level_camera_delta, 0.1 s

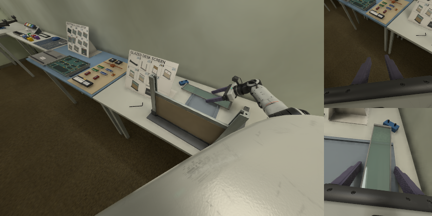R 362 560 581, -56 71 43, 60 0 80, 105. L -506 226 75, -19 75 63, 96 0 29, 44. Base. Head -28 50. Camera 584, 0 77 64, 100 0 0

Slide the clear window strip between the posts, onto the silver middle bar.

R499500501500500500500 L500500500 B500500500
